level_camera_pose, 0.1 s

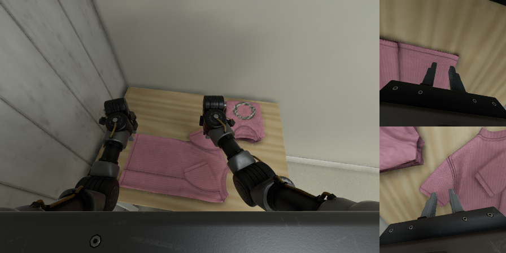R 87 733 422, 0 100 0, -14 0 -99, 30. L -272 742 415, 0 100 0, 15 0 99, 30. Base. Head 0 58. Camera 826, 0 85 53, 100 0 0
R522683356500600500486500401030 L432686354500600500515500599030 B500500500 E500500

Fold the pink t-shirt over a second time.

R522683355500600500486500401030
